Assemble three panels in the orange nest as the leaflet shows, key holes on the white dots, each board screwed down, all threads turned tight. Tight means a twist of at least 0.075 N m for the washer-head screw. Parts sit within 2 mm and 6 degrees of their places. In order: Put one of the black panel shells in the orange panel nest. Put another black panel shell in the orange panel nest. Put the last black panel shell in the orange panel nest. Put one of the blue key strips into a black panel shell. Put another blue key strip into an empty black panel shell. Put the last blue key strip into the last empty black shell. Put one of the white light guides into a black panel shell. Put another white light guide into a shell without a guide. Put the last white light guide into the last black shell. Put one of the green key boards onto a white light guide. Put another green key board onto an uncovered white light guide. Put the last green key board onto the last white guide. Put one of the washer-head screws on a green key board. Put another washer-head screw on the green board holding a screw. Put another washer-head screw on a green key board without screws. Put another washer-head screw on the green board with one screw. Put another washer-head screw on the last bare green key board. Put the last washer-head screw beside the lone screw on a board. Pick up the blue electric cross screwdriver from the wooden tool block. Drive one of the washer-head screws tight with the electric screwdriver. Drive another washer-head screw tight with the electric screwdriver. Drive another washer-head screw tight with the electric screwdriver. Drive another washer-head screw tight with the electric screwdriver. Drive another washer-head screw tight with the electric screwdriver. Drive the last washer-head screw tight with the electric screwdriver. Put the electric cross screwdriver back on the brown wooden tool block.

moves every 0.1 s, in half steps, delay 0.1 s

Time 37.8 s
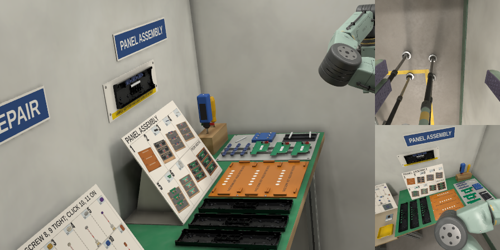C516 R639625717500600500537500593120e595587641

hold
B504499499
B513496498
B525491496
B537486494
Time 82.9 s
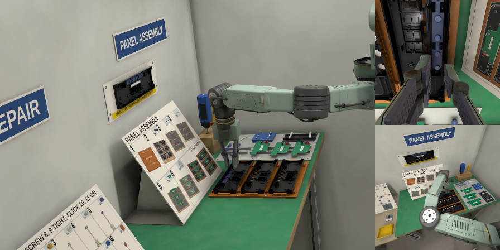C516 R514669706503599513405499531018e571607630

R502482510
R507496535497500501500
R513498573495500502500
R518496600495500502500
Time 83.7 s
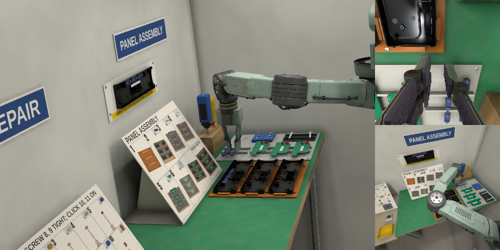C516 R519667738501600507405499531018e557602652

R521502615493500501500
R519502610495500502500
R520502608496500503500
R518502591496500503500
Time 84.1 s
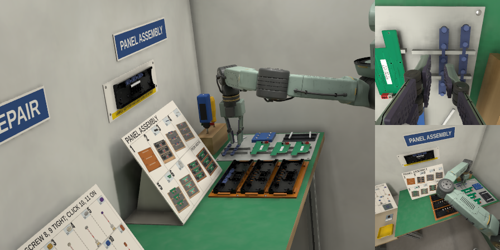C516 R523668762501600501405500531018e549600675

R513502564497500501500
R506500538
R502500514
R501500503
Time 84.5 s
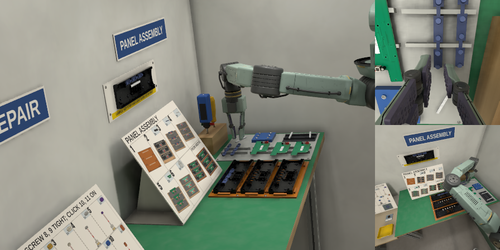C516 R525668772500600500405500531018e548601685

hold
hold
R499516502500500500503
R499532502
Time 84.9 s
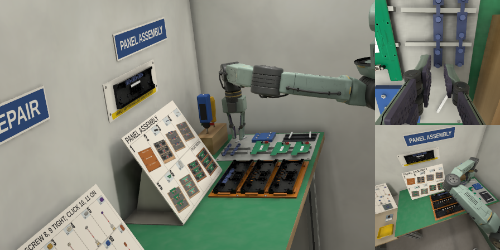C516 R525669772500600500405500531018e548601685

R500536500
R500530500
R500518500
hold
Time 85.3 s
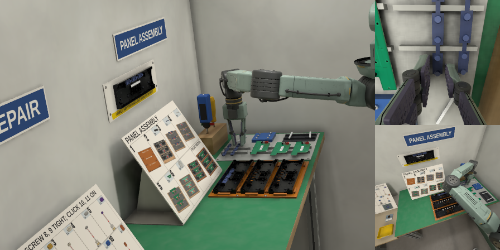C516 R525675772500600500405500531021e547604685

hold
hold
R500500500500500500489
hold
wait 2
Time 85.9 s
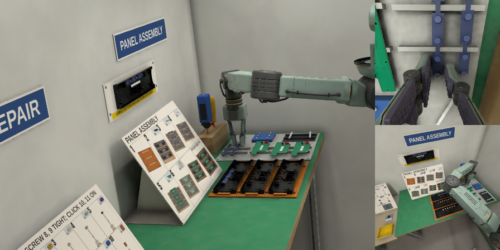C516 R525675772500600500405500531014e547604685

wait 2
R500500500500500500496
R500500500500500500505
R500488500
R500468500
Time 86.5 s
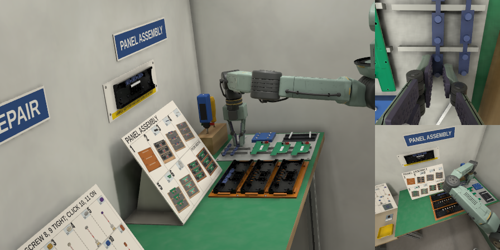C516 R525675772500600500405500531014e547604685

R503460477
R507466436503500499500
R510480407505500498500
R512492394505500498500
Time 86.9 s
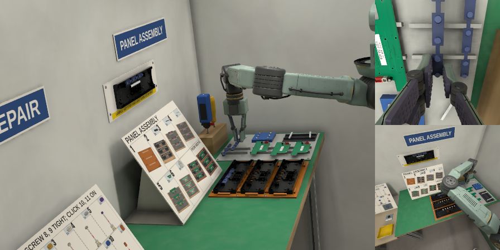C516 R526668760500600502405499531014e550600672

R515498393504500497500
R515500389504500496500
R513500388504500496500
R512502390504500496500
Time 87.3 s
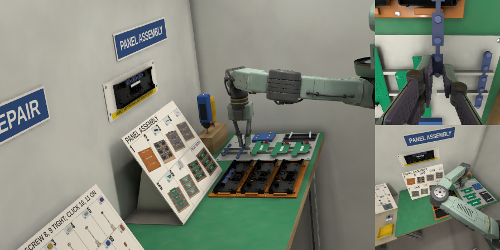C516 R530667737502600506405500531014e559600649

R513500393505500498500
R515500389505500498500
R514500391504500497500
R512500399504500497500
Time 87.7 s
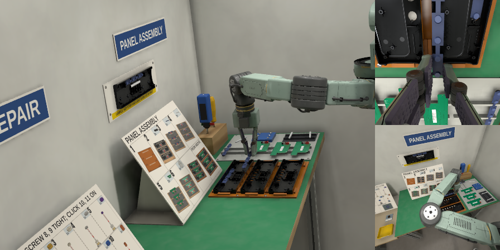C516 R533667714503599511405499531014e575603628

R510502416504500497500
R508500439
R504500464501500498500
R501500485
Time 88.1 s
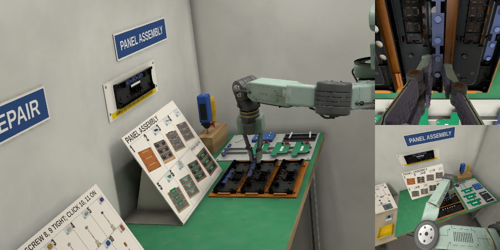C516 R535667700504599513405500531014e585605619

hold
hold
hold
hold
R500508500
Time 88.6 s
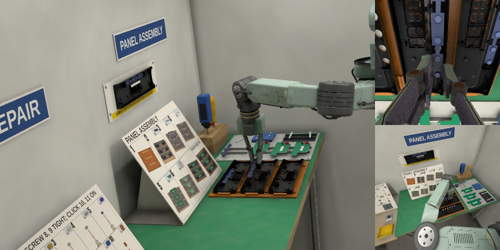C516 R534667699504599513405500531014e585605619

R500516500
R500520500
R500518500
R500514500
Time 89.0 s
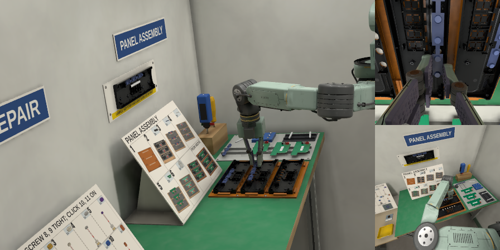C516 R534671699504599513405500531014e585607618

R500512500
R500508500
hold
hold
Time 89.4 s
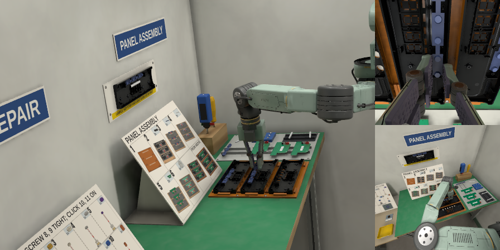C516 R534673699504599513405500531014e585607618

hold
R500500500500500500510
R500500500500500500504
hold
hold
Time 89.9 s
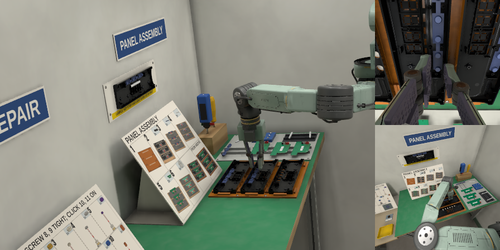C516 R534673699504599513405500531018e585607618

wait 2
R500490500
R500470500
R500464504
R497480510
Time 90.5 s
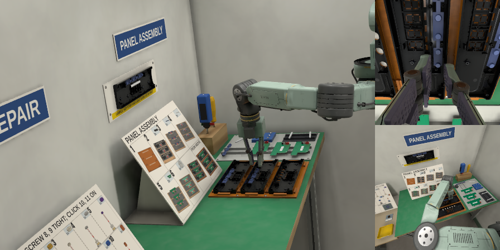C516 R534668700504599513405500531018e585605619

R493496532498500499500
R484498568496500500500
R476496598495498502500
R475498606495498502500
